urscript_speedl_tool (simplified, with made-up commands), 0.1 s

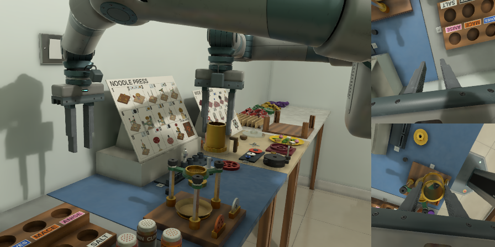R 98 202 841, 1 100 0, 96 -1 -28, 55. L -270 255 792, 0 100 0, -56 0 -83, 38. Base. Camera 449, 1 22 98, 100 -5 0

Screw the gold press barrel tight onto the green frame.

right: speedl(in_tool([-0.148, -0.093, 0.055, -0.02, 0.00, -0.58]), a=5)
right: rq_move(186)
left: speedl(in_tool([0.000, 0.004, 0.001, 0.00, 0.00, 0.00]), a=5)
left: rq_move(180)
set_base([0.000, 0.000, 0.00])
